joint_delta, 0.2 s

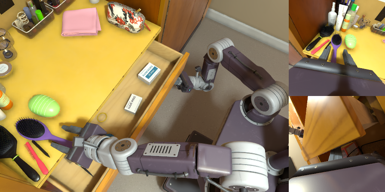R joints 29 89 103 106 113 2, 483 -157 656, 72 61 33, 69 -69 -24, 0. L joints 22 15 101 59 14 115, 605 346 899, 83 11 -54, 14 -99 1, 48. Torso joints 387. Camera 321 419 1584, 19 -43 -88, -86 -51 7

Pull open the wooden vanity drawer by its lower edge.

R553497568403486441500 L501499503509499491500
